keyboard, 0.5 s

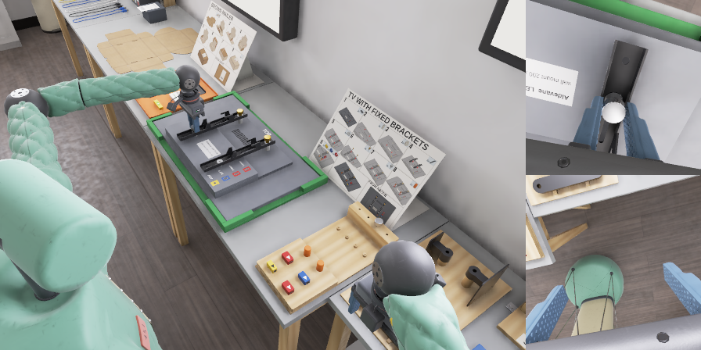R 210 729 335, 0 100 0, 54 0 -84, 110. L -258 927 1225, 0 100 0, -57 0 82, 24. Camera 1019, 0 69 72, 100 0 0

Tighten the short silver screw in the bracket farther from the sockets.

L> q22 z7
